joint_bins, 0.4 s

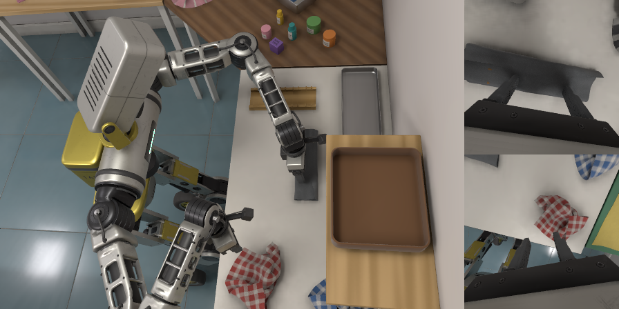R joints 101 65 -85 135 95 -94 41, 335 -221 162, 17 -1 -99, 48 -87 9, 45. L joints 89 21 -101 86 82 -75 66, 502 62 26, 14 0 -99, -1 -100 0, 88. Torso joints 324. Base. Camera 549 -502 1222, -20 44 -88, 98 10 -17

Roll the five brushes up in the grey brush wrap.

128 128 128 128 128 128 128 105 127 124 129 117 129 128 121 204 128 128 128 128
